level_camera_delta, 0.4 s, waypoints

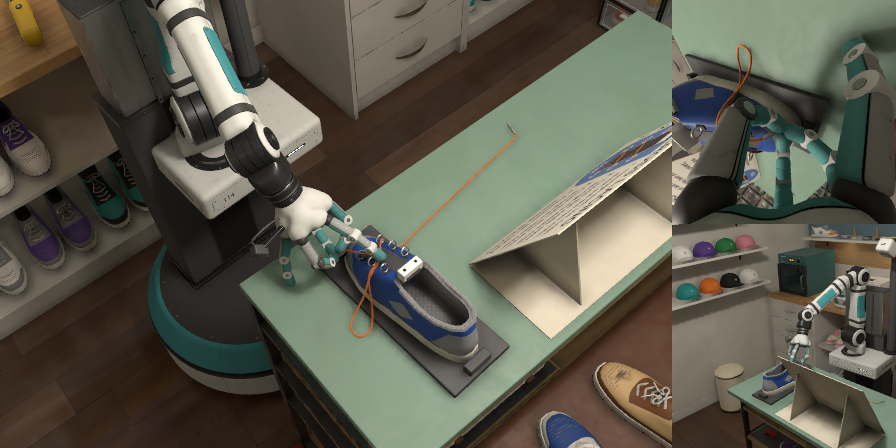R -87 1057 683, 46 84 -27, 21 20 96, 1, tips 0 -8 133, 93 -30 143, 5 5 132, -7 8 133, -94 -31 143. Base. Camera 1114, -7 81 58, 100 8 0

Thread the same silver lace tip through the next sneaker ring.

R475482491508506507499t500503497i500500500m497499499r503498498l501500501 B500500500
